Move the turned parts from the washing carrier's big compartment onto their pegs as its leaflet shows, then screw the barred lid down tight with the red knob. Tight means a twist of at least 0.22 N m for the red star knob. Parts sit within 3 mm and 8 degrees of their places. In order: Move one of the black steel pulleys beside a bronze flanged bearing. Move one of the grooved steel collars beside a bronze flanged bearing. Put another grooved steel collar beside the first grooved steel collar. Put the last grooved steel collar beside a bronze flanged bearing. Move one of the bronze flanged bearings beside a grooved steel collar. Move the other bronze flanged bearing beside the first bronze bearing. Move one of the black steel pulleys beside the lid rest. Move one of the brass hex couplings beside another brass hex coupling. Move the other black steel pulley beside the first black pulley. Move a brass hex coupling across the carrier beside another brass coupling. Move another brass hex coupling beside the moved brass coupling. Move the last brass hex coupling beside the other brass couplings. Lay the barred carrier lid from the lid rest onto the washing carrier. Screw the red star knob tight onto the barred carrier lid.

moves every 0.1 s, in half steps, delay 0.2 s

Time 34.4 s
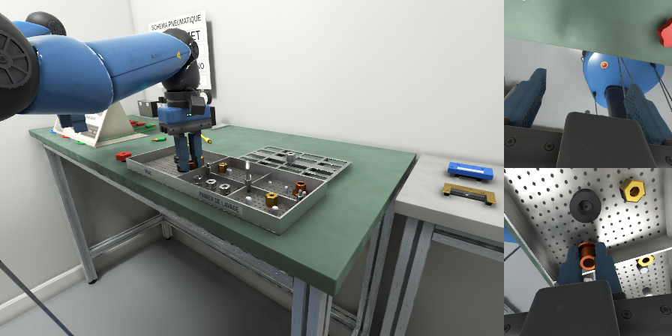C521 R465547379500600500576500565019e443497303 L380535416500600500577500437094e351499346

R544466456500508500500
R559478439500510500500
R570488428500510500500
R575494424500512500500
R578500421499512498500
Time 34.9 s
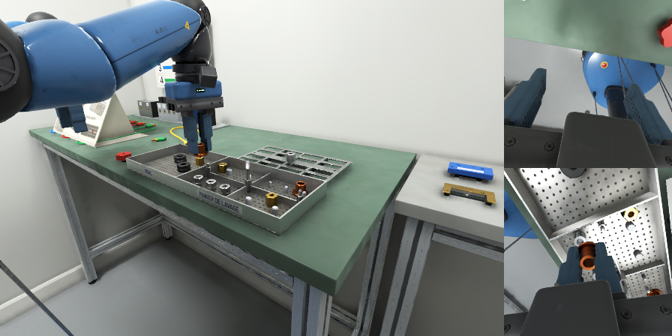C521 R477537368499600500580500561019e444498297 L380535416500600500577500436094e351499346

R576504423499512498500
R561520438499510498500
R541534459499506498500
R522538480499504498500
R507532492
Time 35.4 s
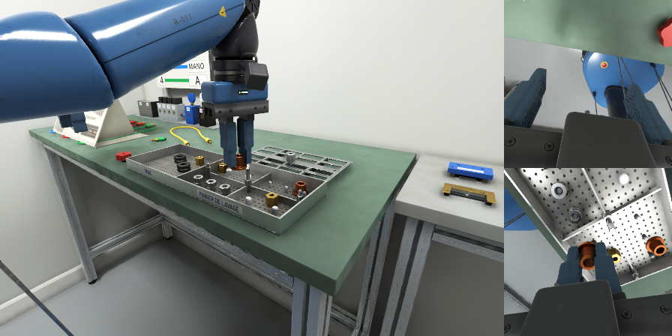C521 R495540349499600501585500552019e443499291 L380535416500600500577500437094e351499346

R500518500
R498506501
hold
hold
hold
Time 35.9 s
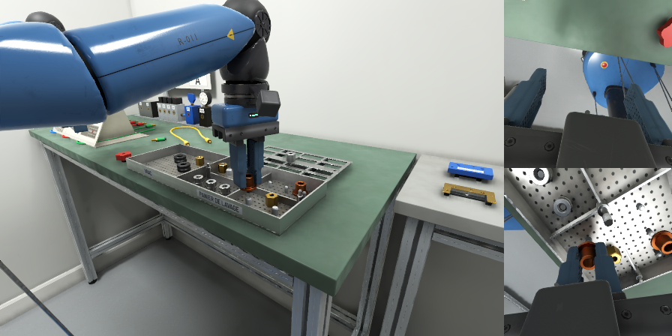C521 R497546348500600500586500551019e443499290 L380535416500600500577500436094e351499346

hold
R500498500
R501498502
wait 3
R499510498
R497522497
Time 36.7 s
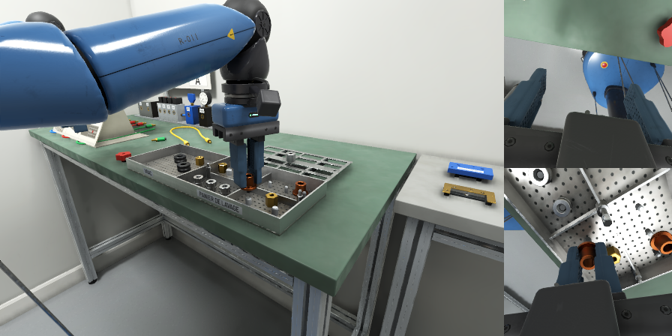C521 R497545348500600500586500551019e443499290 L380535416500600500577500436094e351499346

R497526497
R499524498
R500520500
R500516500
R500512500
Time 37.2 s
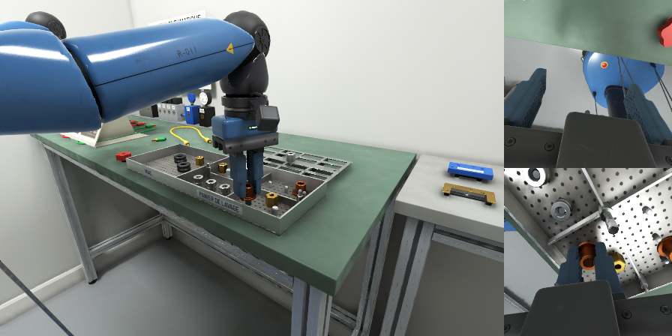C521 R497551348500600500586500551019e442499290 L380535416500600500577500437094e351499346

R500506500
hold
hold
R500500500500500500510
R500500500500500500508
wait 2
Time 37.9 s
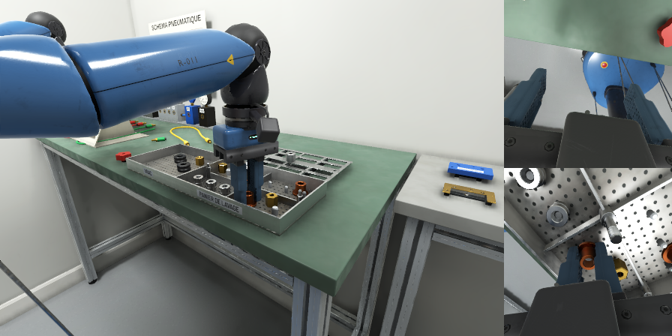C521 R497554348500600500586500551019e442499290 L380535416500600500577500437094e351499346

hold
hold
hold
hold
R499490498
R499480498
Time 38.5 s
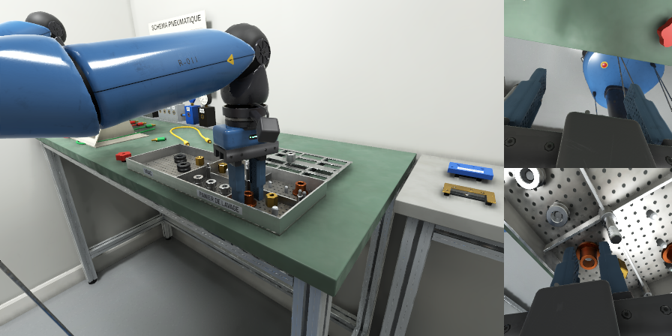C521 R497553348500600500586500551027e442499290 L380535416500600500577500437094e351499346

R500470500
R504462502
R518462506498504501500
R539470510498512501500
R566482518500520500500
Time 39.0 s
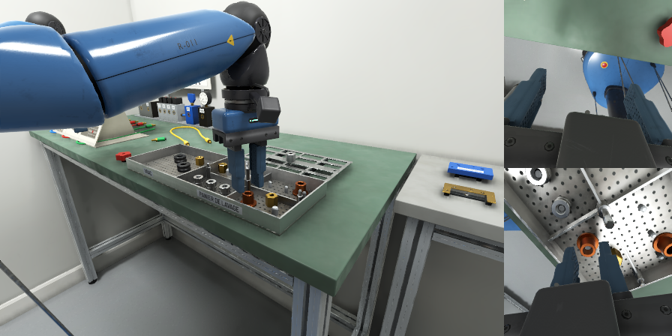C521 R499545348500600500587500550027e444499291 L380535416500600500577500436094e351499346

R587492525500526500500
R589502524499526498500
R575512519499522498500
R546516512500514500500
R522516505502506499500
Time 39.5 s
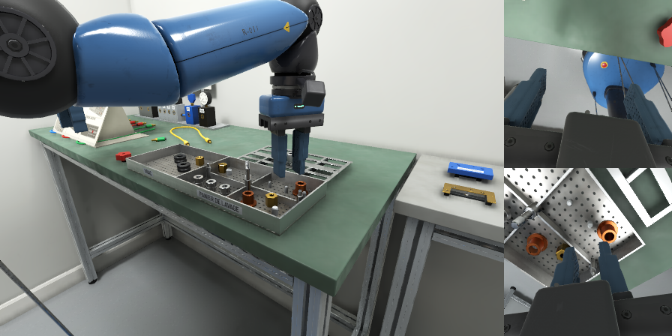C521 R519544354499600499595501531027e459495303 L381535416500600500577500436094e351499346

R507510502
R500502500
hold
hold
R500510500
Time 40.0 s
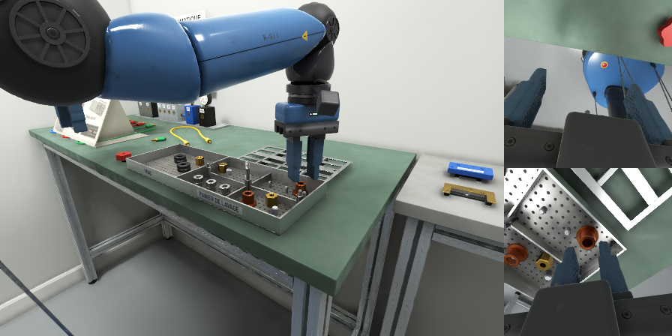C521 R522547354500600500596500528027e461494304 L380535416500600500577500436094e351499346

R500520500
R500524500
R500524500500502500500
R500520500
R500514500
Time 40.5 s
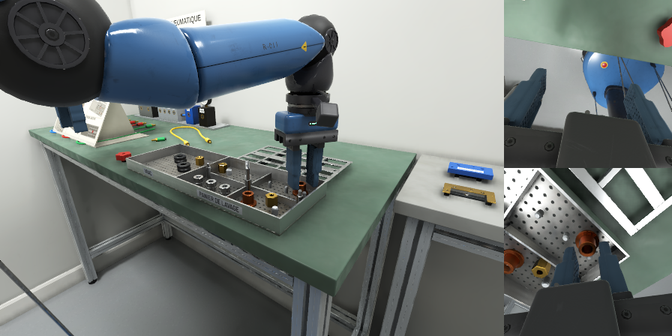C521 R522552354500600500596500527027e461494304 L380535416500600500577500436094e351499346

hold
hold
R500500500500500500473
hold
hold
hold
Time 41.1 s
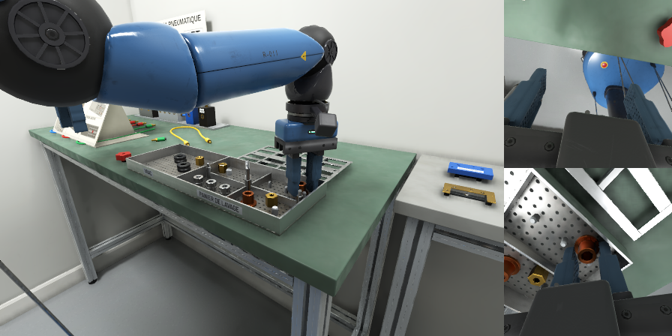C521 R522554355500600500596500527027e461494304 L380535416500600500577500437094e351499346

hold
hold
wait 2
R499488498
R499474498
R500460500
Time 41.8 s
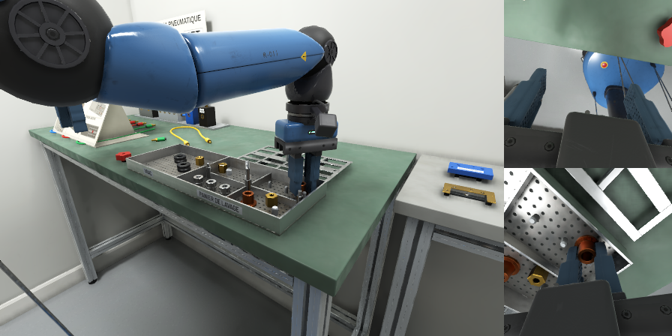C521 R522553354500600500596500527019e461494304 L380535416500600500577500437094e351499346

R497452497500498500500
R486456483500494500500
R473466463498490501500
R456480443498484501500
R446496430500480500500
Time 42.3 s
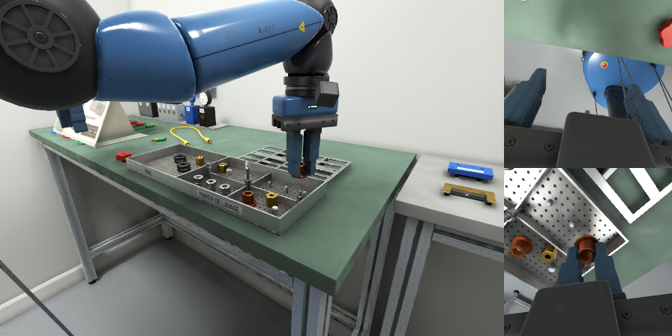C521 R519542351500600500595500531019e458496301 L381535416500600500577500436094e351499346

R451512437500484500500
R465522454498488501500
R484522477
R496514495
R501506502
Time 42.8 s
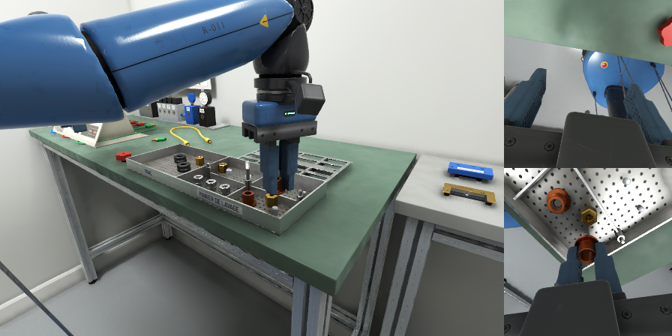C521 R509545337500600500590500543019e445499290 L380535416500600500577500437094e351499346

hold
hold
hold
hold
R500510500502500499500
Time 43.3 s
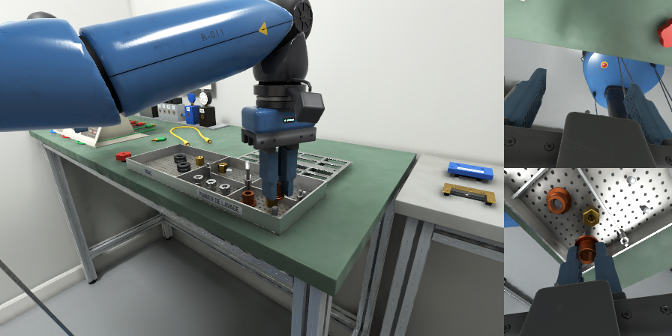C521 R509546337500600499590501543019e445499290 L380535416500600500577500437094e351499346

R500520497
R500526497
R499524498
R498520501
R500514500
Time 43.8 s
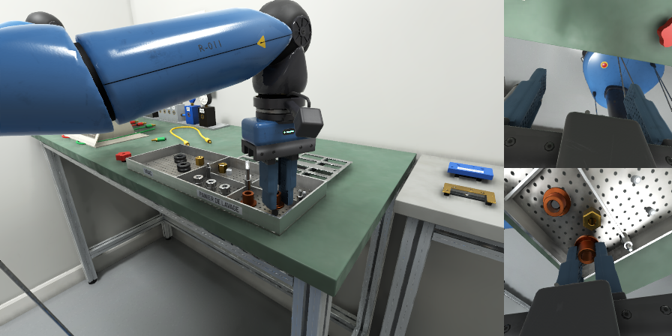C521 R509551337500600500590500543019e444499290 L380535416500600500577500437094e351499346

R499512498
R499506498
hold
hold
R499500498500500500510
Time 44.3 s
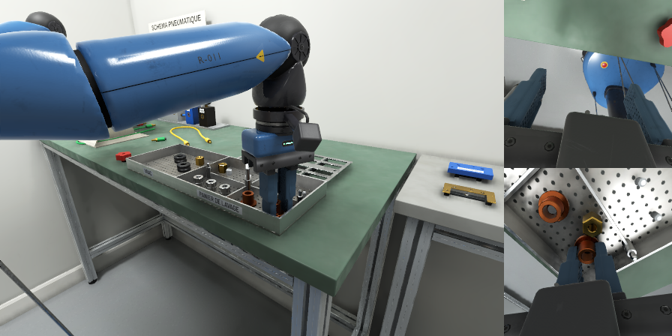C521 R509553337500600500590500543019e444499289 L380535416500600500577500437094e351499346

R499500498500500500508
hold
hold
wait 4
R501490502
R500480500
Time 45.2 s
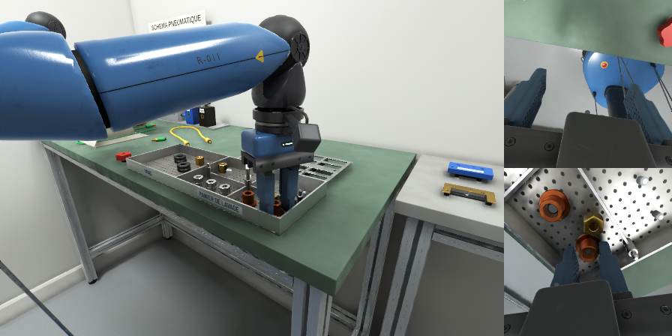C521 R509553336500600500590500543027e444499289 L380535416500600500577500436094e351499346

R500470500
R498462501500500500516
R490452510
R479450522498504501500
R460458540498508501500
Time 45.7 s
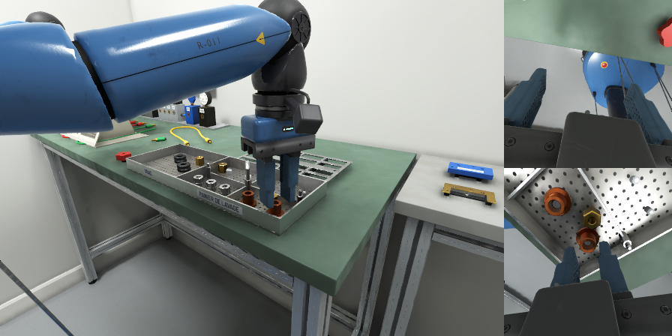C521 R508546337500600500590500543027e445499290 L380535416500600500577500437094e351499346

R443470559500510500500
R430482572500514500500
R423490580501516502500
R420498585501516502500
R417500588501516502500
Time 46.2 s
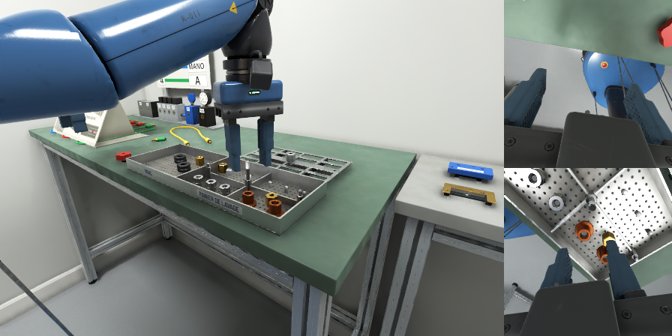C521 R494537352501600499594500534043e444499293 L380535416500600500577500437094e351499346

R417500588501516502500
R418502587501516502500
R421506584501516502500
R425512579501516502500
R436526567501512502500
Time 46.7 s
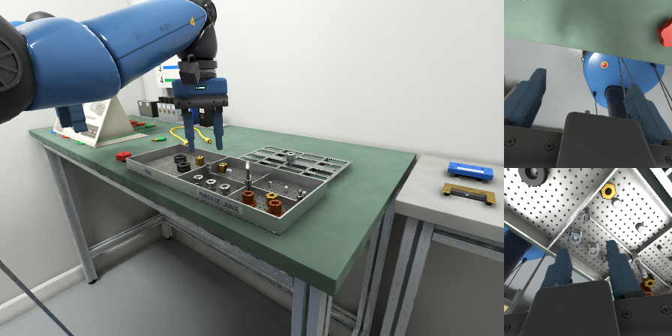C521 R472537375500600499598500520043e444497304 L380535416500600500577500436094e351499346

R450538553501510502500
R470538532
R487530513
R498516504
hold
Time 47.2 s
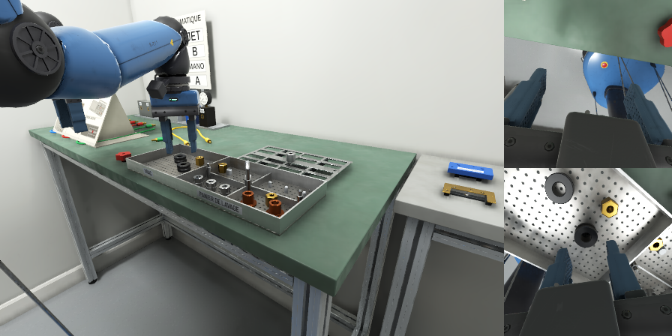C521 R458545389500600499599500511043e443495312 L380535416500600500577500436094e351499346

R500500500500502500500
hold
hold
R498510501
R500522503
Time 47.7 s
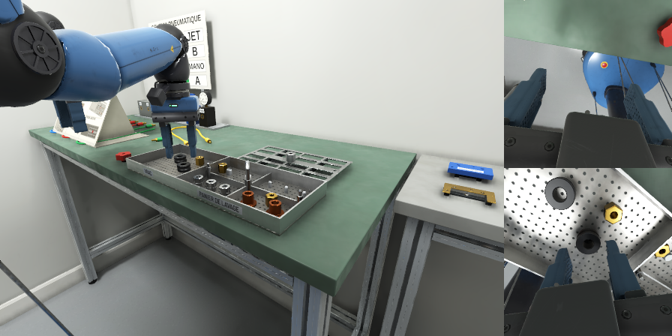C521 R458546390500600500600500510043e443495312 L380535416500600500577500437094e351499346

R501528502
R500528500
R499524498
R499516498
R500506500
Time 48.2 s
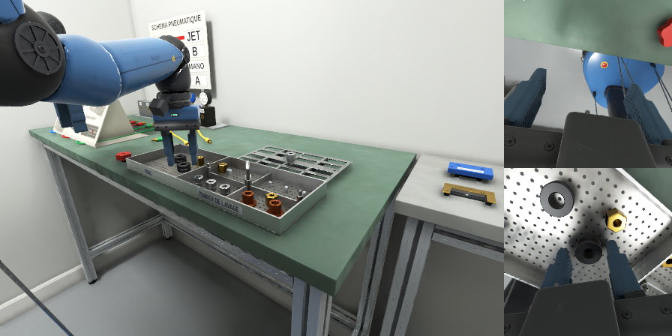C521 R458553390500600500600500510043e443495312 L380535416500600500577500437094e351499346

hold
R500500500502500499460
R500500500500500500460
R500500500500500500460
R500498500500500500463
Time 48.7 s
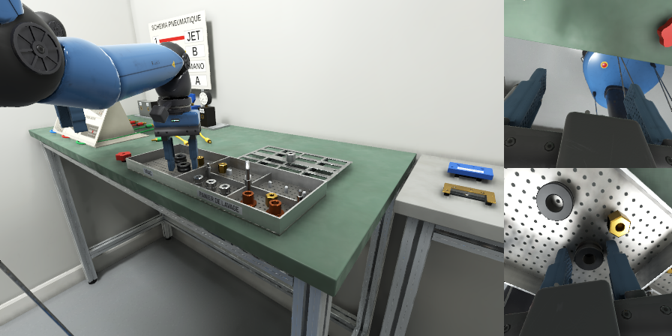C521 R458554390500600500600500510043e443495312 L380535416500600500577500436094e351499346

hold
hold
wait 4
R500488500
R500476500
R500462500
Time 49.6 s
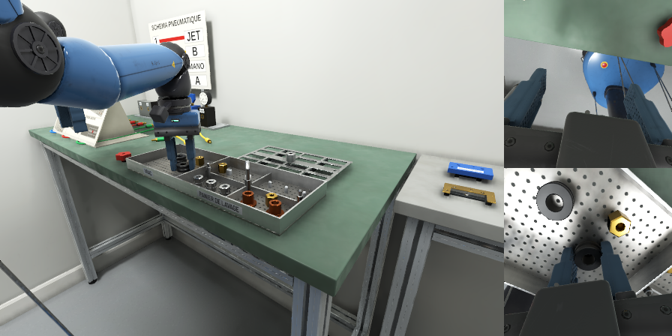C521 R458554390500600500600500510031e443495312 L380535416500600500577500436094e351499346

R503452497500498500500
R522454490500494500500
R548464479500492500500
R573480466500486500500
R593492459500482500500
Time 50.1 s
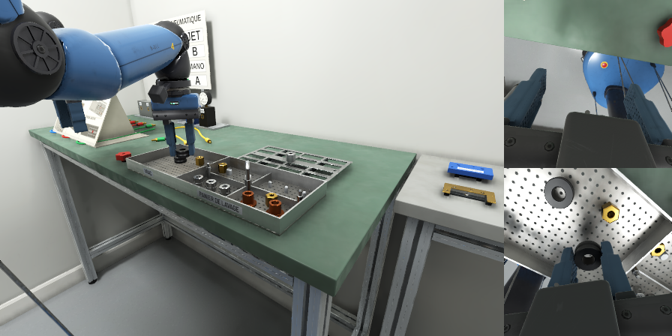C521 R461543388500600500599500513031e444495311 L380535416500600500577500437094e351499346

R603498455499480498500
R604500454499480498500
R593506459499482498500
R576512464499484498500
R549520478499490498500
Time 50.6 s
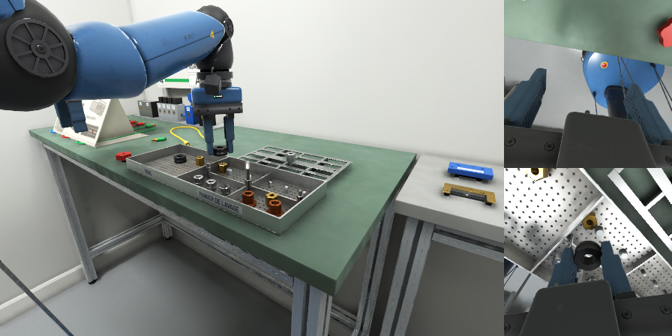C521 R487542377499600500595500530031e451495307 L381535416500600500577500436094e351499346

R525522490
R507514497502498499500
hold
R500500500500500500500
hold
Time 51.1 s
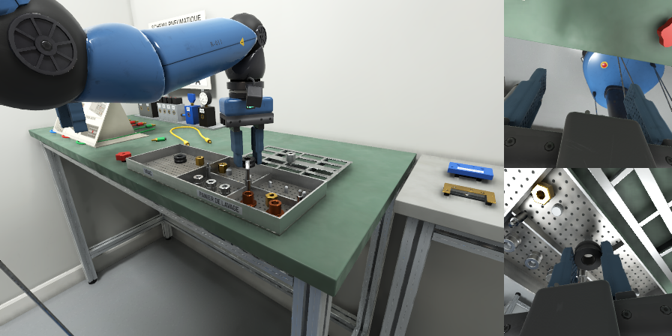C521 R497546373500600500593500536031e452495307 L380535416500600500577500437094e351499346

hold
R499510498
R499520498
R499524498
R499524498
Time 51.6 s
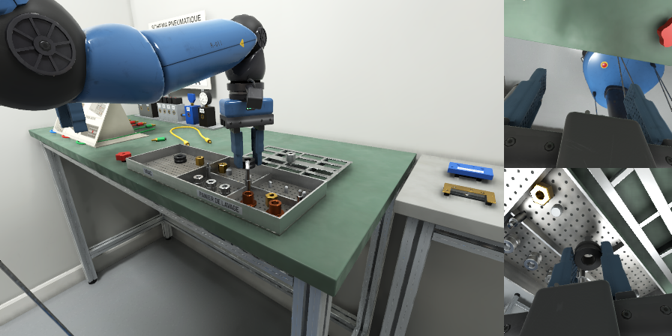C521 R497548373500600500593500536031e452495307 L380535416500600500577500436094e351499346

R499520498
R500514500
R500510500
R500506500
hold
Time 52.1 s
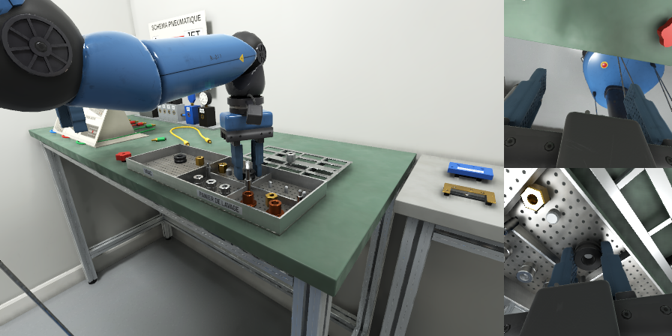C521 R497553373500600500593500536031e452496306 L380535416500600500577500437094e351499346

hold
hold
R500500500500500500510
R500500500500500500508
hold
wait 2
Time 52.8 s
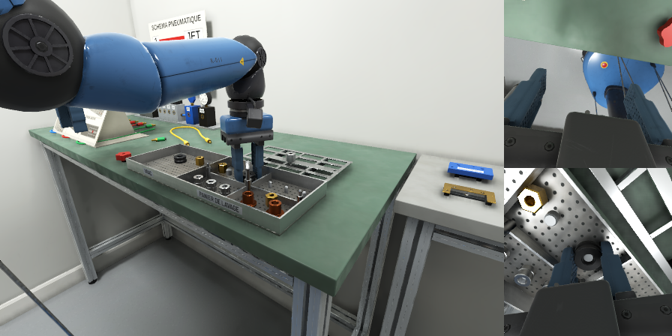C521 R497554373500600500593500536032e452495306 L380535416500600500577500436094e351499346

R499500498
hold
hold
hold
hold
hold
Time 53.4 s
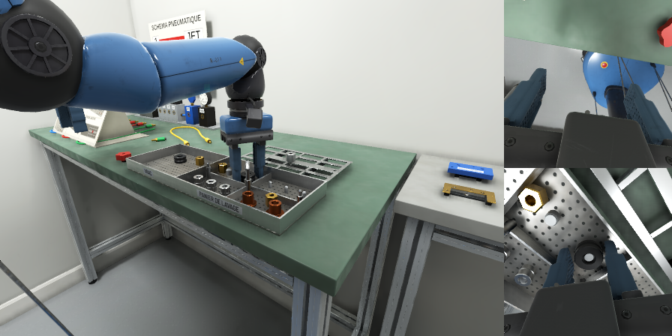C521 R497554373500600500593500536039e452496306 L380535416500600500577500437094e351499346

R500490500
R500478500
R500466500
R497458503500498500494
R487460513500488500500
R473466524500472500500
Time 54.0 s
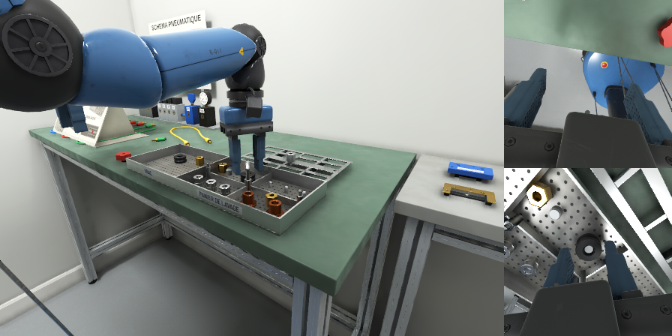C521 R496547373500600500593500536039e452495306 L380535416500600500577500437094e351499346

R458480537500456500500
R448494544500446500500
R453506541498450501500
R464512532500462500500
R481516518500480500500
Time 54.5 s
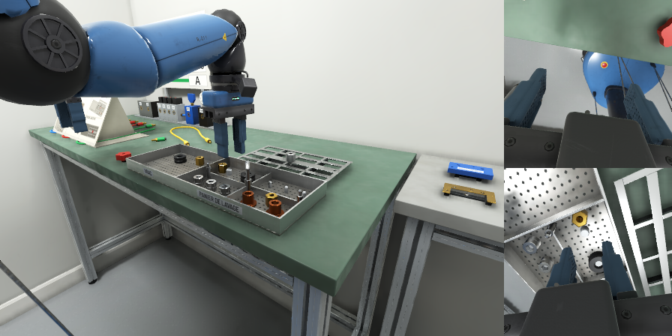C521 R486543382500600500572500570033e451494311 L380535416500600500577500437094e351499346

R494516505
R500510500
R500504497501500502500
hold
hold
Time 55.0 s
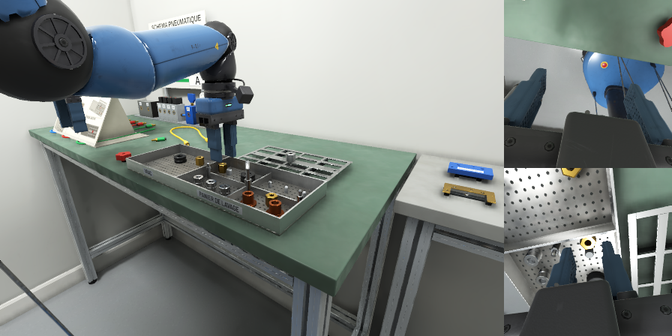C521 R483547385500600500565500576033e450494312 L380535416500600500577500436094e351499346

R501508502500496500500
R501520502500494500500
R501526502
R500526500
R500522500
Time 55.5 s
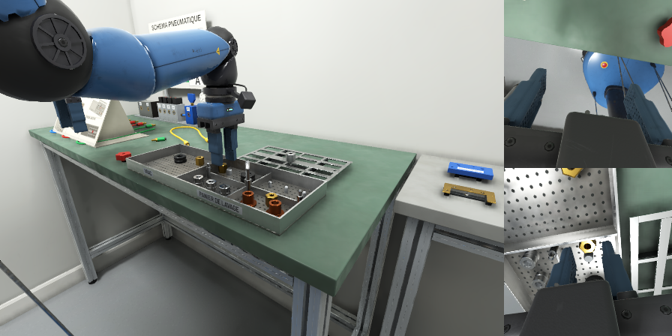C521 R483550385500600500563500578033e450494312 L380535416500600500577500437094e351499346

R500514500
R500506500
hold
hold
R500500500500500500467
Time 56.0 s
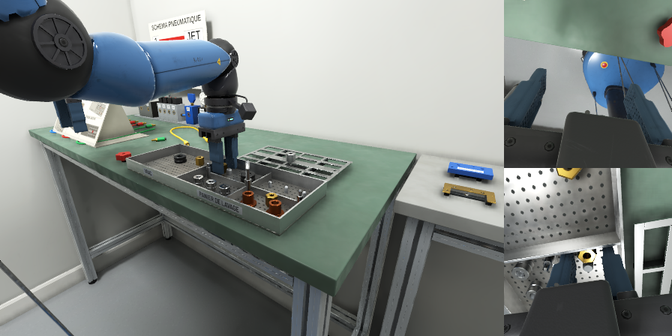C521 R483554385500600500563500578033e450494312 L380535416500600500577500436094e351499346

hold
hold
hold
hold
hold
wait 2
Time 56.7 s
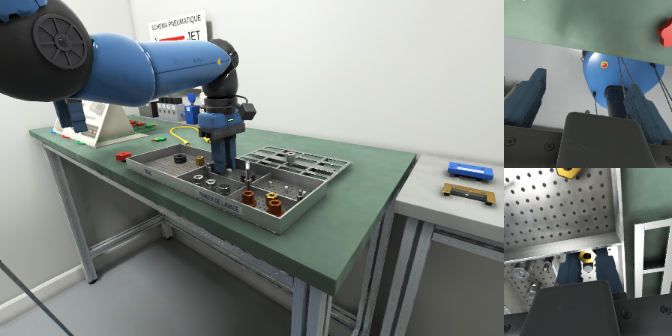C521 R483554385500600500563500578020e450494312 L380535416500600500577500437094e351499346

R500486497
R500472497
R500460500
R494450502
R468452502500506500500
R441468504500510500500
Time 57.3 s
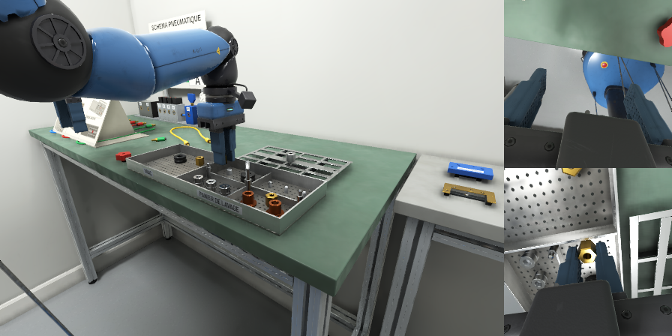C521 R483546385500600500563500578020e450494312 L380535416500600500577500436094e351499346

R433498506500510500500
R441524507500510500500
R466534502
R490528500
R500522500
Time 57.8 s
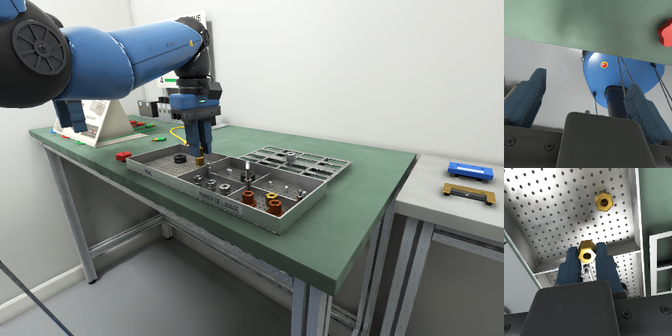C521 R469546386500600500569500572020e445495310 L380535416500600500577500437094e351499346

R502516499
R502518499
R500522500
R498518501
R500512500
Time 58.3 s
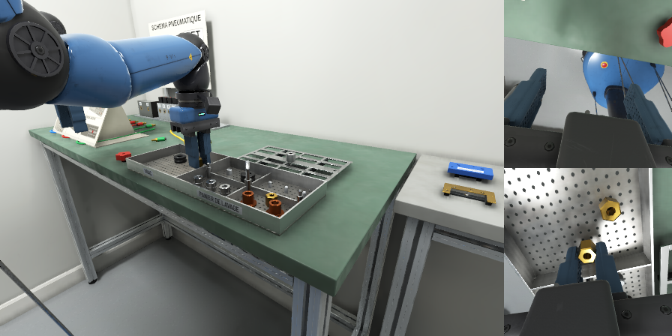C521 R469552386500600500569500572020e445496310 L380535416500600500577500436094e351499346

hold
hold
hold
R499500498500500500510
R499500498500500500509
hold
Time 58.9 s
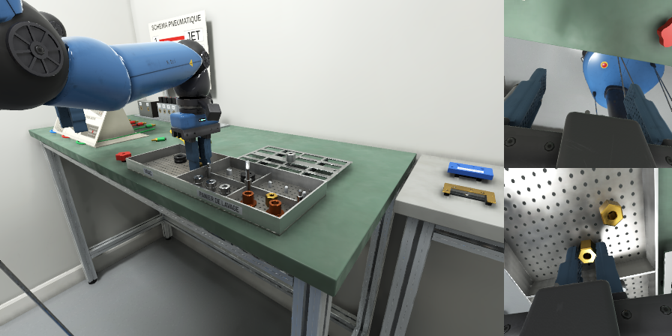C521 R469554386500600500569500572020e445496309 L380535416500600500577500436094e351499346

hold
hold
hold
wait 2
R500490500
R500478500
